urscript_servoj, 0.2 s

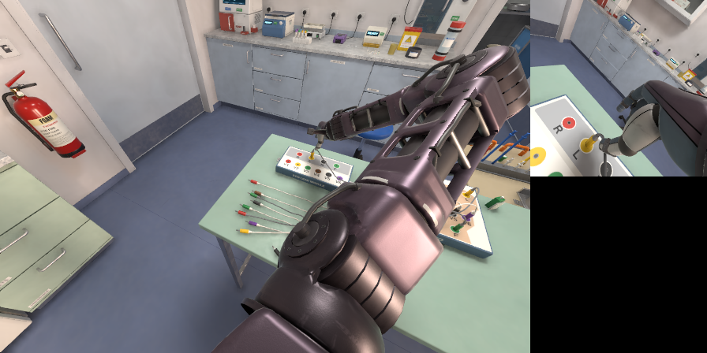R joints 38 116 -85 98 26 -23 116, 254 -661 964, 20 -11 -97, 43 -89 18, 29, tips 13 12 105, 13 71 106, 5 36 62, -9 33 56, -18 33 50. Torso joints 692. Base. Head -56 48. Camera 93 -70 1412, 37 -56 -74, -83 -55 0
servoj([0.6661, 2.0332, -1.4855, 1.7173, 0.4508, -0.3943, 2.0203])
rq_move(163)
set_thumb([0.013, 0.012, 0.105])
set_index([0.013, 0.071, 0.106])
set_middle([0.005, 0.036, 0.062])
set_ring([-0.009, 0.033, 0.056])
set_little([-0.018, 0.033, 0.050])
set_torso([0.692])
set_base([0.000, 0.000, 0.0000])
set_head([-0.9856, 0.8304])

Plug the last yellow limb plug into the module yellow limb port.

servoj([0.5767, 2.0259, -1.3888, 1.7492, 0.6179, -0.5202, 2.0239])
rq_move(210)
set_thumb([0.013, 0.022, 0.105])
set_index([0.013, 0.060, 0.106])
set_ring([-0.008, 0.033, 0.056])
set_little([-0.018, 0.032, 0.050])
